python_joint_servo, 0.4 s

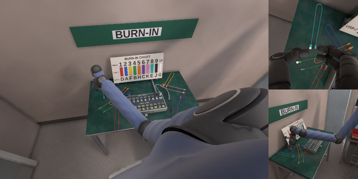R joints 20 4 -11 93 13 -100 97, 848 -215 133, 22 -6 -97, -18 -98 2, 20, tips 0 -22 158, 15 21 160, -15 21 160. Torso joints 940. Base. Head -35 50. Camera 120 -48 951, 52 -37 -77, -57 -82 0
arm.servo_j([0.353, 0.078, -0.183, 1.622, 0.228, -1.750, 1.688])
arm.gripper.move(0.020)
arm.move_thumb(0.000, -0.022, 0.158)
arm.move_index(0.015, 0.021, 0.160)
arm.move_middle(-0.015, 0.021, 0.160)
torso.move(0.940)
base.move(0.000, 0.000, 0.000)
head.move(-0.610, 0.874)

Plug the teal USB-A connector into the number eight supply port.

arm.servo_j([0.436, 0.010, -0.124, 1.327, 0.224, -1.757, 1.633])
head.move(-0.607, 0.873)
